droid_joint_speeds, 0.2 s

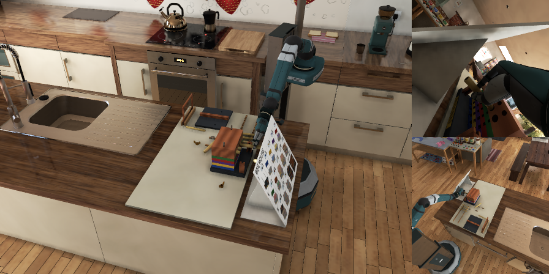R joints 86 57 74 -21 -12, 119 -801 121, -9 -55 -83, 23 -82 52, 4, tips 15 33 124, 16 59 125, 6 45 64. Torso joints 718. Base. Camera 687 -2129 1227, -43 68 -59, 85 52 -2

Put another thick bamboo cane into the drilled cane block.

[0.02, 0.00, -0.01, 0.00, -0.01, 1.00, 0.000, 0.000, 0.000, 0.000, 0.000, 0.000, 0.000, 0.000, 0.000, 0.000, 0.000, 0.000, 0.00]
